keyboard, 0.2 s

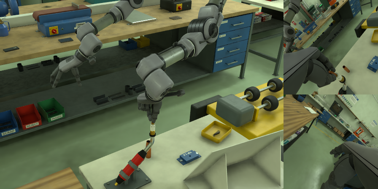R -341 671 1286, -15 99 0, -93 -15 -33, 96, tips 15 -12 123, 26 105 124, 5 106 125, -16 106 122, -40 102 103. L 44 652 984, 0 100 0, 25 0 -97, 0, tips 14 -37 124, 21 -57 127, 5 -47 122, -12 -43 56, -28 -40 51. Camera 1685, 0 49 87, 100 0 0

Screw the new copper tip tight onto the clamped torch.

L> q14 thumb 0 1 0 index 0 -2 -1 middle 0 -1 0
